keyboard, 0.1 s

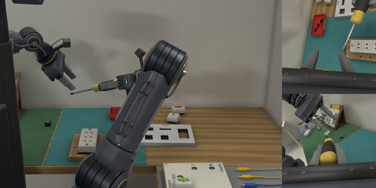R -116 503 1414, -89 31 34, 42 25 87, 29. L -246 509 1481, 50 78 38, 7 40 -91, 50. Base. Camera 726, 0 35 94, 100 0 0

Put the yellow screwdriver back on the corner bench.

R> d5 f1 w6 k5 e2 j7 x29 L> d18 r10 s9 i3 e5 j1
